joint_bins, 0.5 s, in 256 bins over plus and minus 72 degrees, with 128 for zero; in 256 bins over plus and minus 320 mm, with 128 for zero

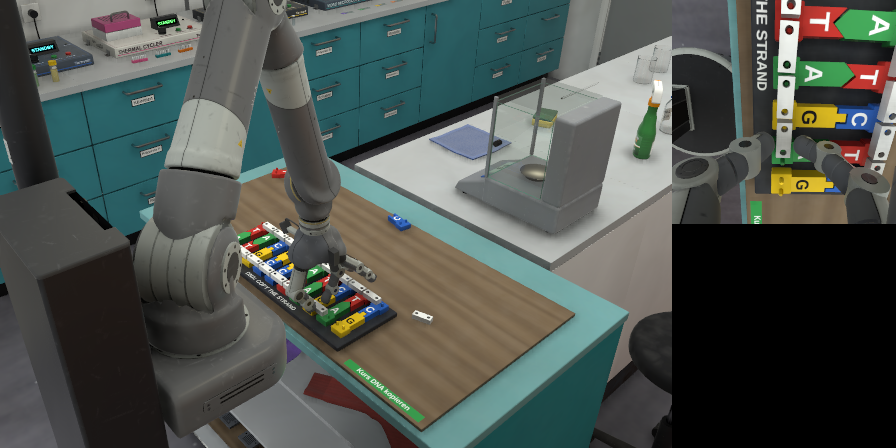R joints -37 37 -9 128 15 17 5, 423 189 68, 3 0 -100, 100 1 3, 18, tips 0 -22 176, 30 119 162, 0 20 178, -30 123 159. Torso joints 880. Base. Camera -263 -697 945, 54 65 -53, 77 -64 0

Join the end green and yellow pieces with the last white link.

137 123 126 124 118 139 116 33 128 128 128 128 128 128 128 128 128 128 128 128 128 128 128 128
